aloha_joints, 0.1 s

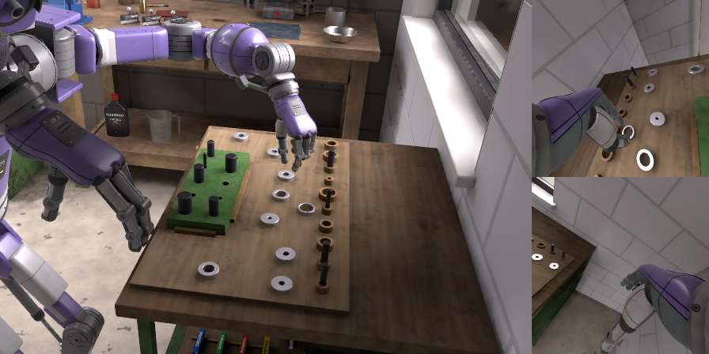R joints 29 116 21 112 104 -66 32, 457 -337 325, 0 0 -100, 100 0 0, 96, tips 15 -12 123, 21 106 124, 4 106 125, -13 107 122. L joints 111 55 -79 89 93 -60 -9, 592 215 127, -2 -1 -100, -75 66 1, 10, tips 15 -28 124, 16 -64 126, 6 -43 74, -10 -40 66. Torso joints 413. Base. Camera 742 -783 690, -17 84 -51, 97 22 4
[1.937, 0.952, -1.379, 1.545, 1.614, -1.040, -0.159, 0.11, 0.015, -0.028, 0.124, 0.016, -0.064, 0.126, 0.006, -0.043, 0.074, -0.010, -0.040, 0.066, 0.498, 2.026, 0.365, 1.954, 1.814, -1.156, 0.555, 1.00, 0.015, -0.012, 0.123, 0.021, 0.106, 0.124, 0.004, 0.106, 0.125, -0.013, 0.107, 0.122, 0.413, 0.000, 0.000, 0.000]

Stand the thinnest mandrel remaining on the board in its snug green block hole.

[1.918, 0.807, -1.361, 1.292, 1.620, -1.029, -0.279, 0.11, 0.015, -0.028, 0.124, 0.015, -0.065, 0.125, 0.006, -0.044, 0.074, -0.010, -0.040, 0.066, 0.499, 2.026, 0.365, 1.954, 1.815, -1.156, 0.554, 1.00, 0.015, -0.012, 0.123, 0.021, 0.106, 0.124, 0.004, 0.106, 0.125, -0.013, 0.107, 0.122, 0.413, 0.000, 0.000, 0.000]
